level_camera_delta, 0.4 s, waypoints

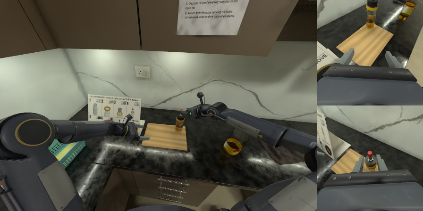R 178 438 539, -41 57 71, 86 -1 51, 37. L -91 539 443, 74 57 35, 44 -1 -90, 95. Base. Camera 679, 0 59 80, 100 0 0

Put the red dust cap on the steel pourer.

R532474446500500500500 L500500500 B500500500
